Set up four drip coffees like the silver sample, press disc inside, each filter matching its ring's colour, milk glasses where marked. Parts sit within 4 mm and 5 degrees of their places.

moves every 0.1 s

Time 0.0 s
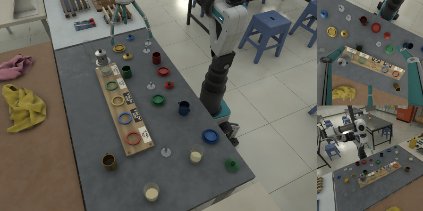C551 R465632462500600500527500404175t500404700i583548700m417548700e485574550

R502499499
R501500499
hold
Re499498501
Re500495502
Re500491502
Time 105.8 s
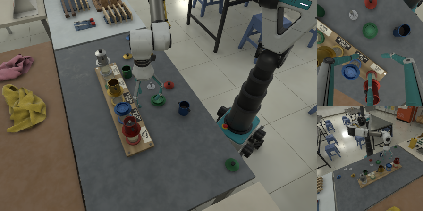C551 R484676404499600500551500414081t500454699i540524699m459523700e502579491

R568514512500514499500e500500511
R567516512500514499500
R566518512500514499500
R566521512501514499500
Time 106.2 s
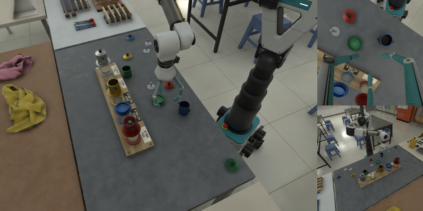C551 R505681408499600500537500407081t500454699i540524699m459523700e502579495

R563524510500513499500
R557526509500512500500
R543526507500509500500
R528523505
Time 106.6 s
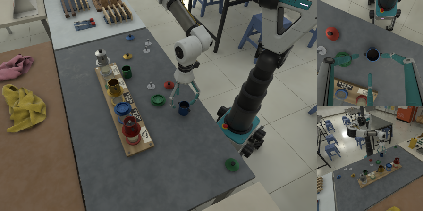C551 R524690410499600500524500403081t500454699i540524699m459523700e501583492

R514515502
R507508501
hold
hold
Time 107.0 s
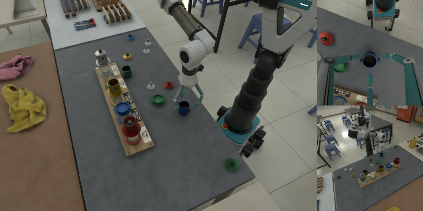C551 R527694411500600500522500403081t500454699i540524699m459523700e501585491

hold
hold
hold
hold
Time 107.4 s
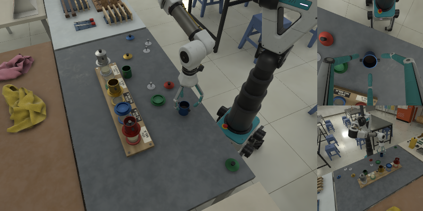C551 R527694411500600500522500403081t500454699i540524699m459523700e501585491

R500499500
hold
hold
hold
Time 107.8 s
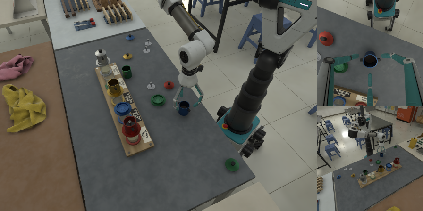C551 R527694411500600500522500403081t500454699i540524699m459523700e501585491

hold
R501515500t500506500i495497500m505497500e499505498
R501530500500499500500t500511500i490494500m510494500e499514493
R501536500t500512500i490494500m510494500
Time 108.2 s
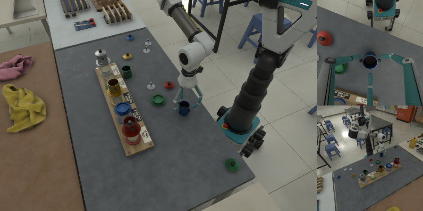C551 R527698411500600500523500403069t500460699i536521699m464521700e501586490

R500530500t500512500i490494500m511494500
R500516500t500512500i490494500m511494500
Rt500502499i497498499m503498499
R502502500t500504499i492495498m508496498
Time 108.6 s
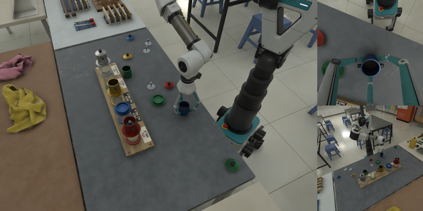C551 R526705411500600500523500403048t500471700i527516700m473515700e501591488

Rt500509497i487493496m513493496
Rt500510497i486492496m514492496
Rt500510498
Ri486493497
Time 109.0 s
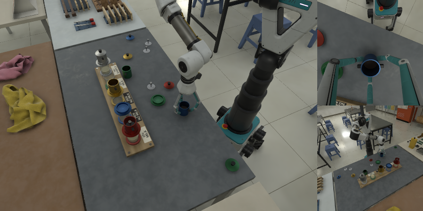C551 R526706411500600500523500403046t500472698i526515699m474515699e501591488

Rm514493497
R500494500t500509498
R498484499
R489472498500501500500
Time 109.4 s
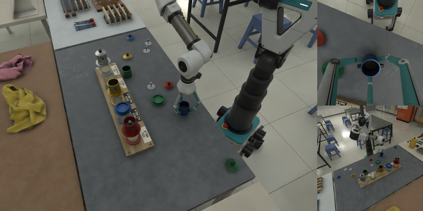C551 R526705411500600500523500403046t500472699i526515699m474515699e501590488

R476460495500503500500e501477514
R463455494500506500500
R452454491500507500500
R446458490500508500500
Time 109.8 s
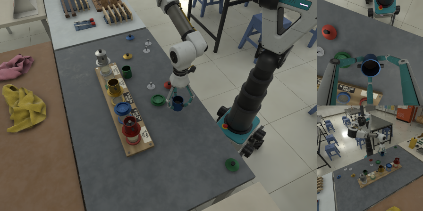C551 R518694410500600500520500402046t500472699i526515699m474515699e501583493

R442462490500509500500
R439465489500509501500
R438468489500510501500e501491494
R437471489500509501500e501492489
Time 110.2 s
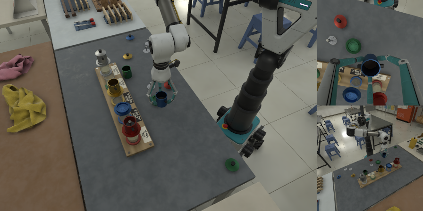C551 R496681406500600500509500400046t500472698i526515699m474515699e502580494

R436473489500510500500e501494484
R436476489500510500500m515494496e501498480
R435478488500510501500e502499476
R436484489500510501500e502503471
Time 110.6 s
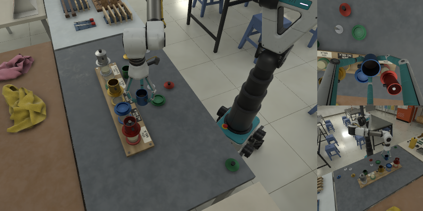C551 R475673403501600500498500400046t500472698i527515699m474515699e502578488

R438491489500509501500e503507465
R449499491500508501500
R466507494
R482509497
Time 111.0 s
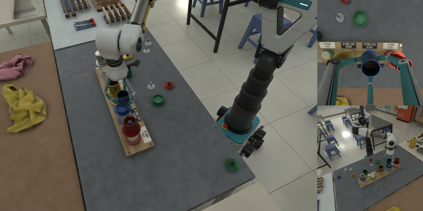C551 R457672400501600500488500401046t500472698i527515699m474515699e503580478

R494508500i485494496m514493496
R499504500
hold
R502500500
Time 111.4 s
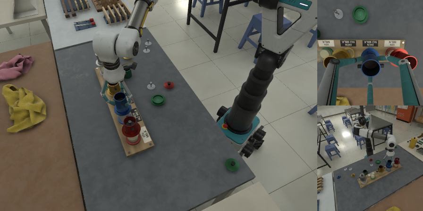C551 R455674399500600500488500401046t500472698i526516699m474515699e503582476

hold
hold
hold
hold
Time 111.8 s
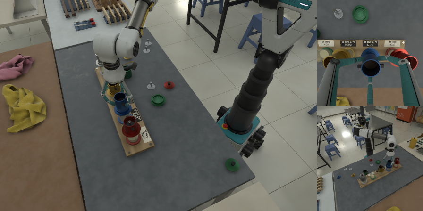C551 R455675399500600500488500401046t500472698i526516699m474515699e503582476

R503498501
hold
hold
hold
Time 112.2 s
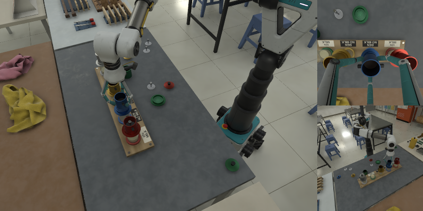C551 R455675400500600500488500401046t500472698i526516699m474515699e503582477

hold
R501504501500503500500
R501510501500504500500
R501515501500504500500
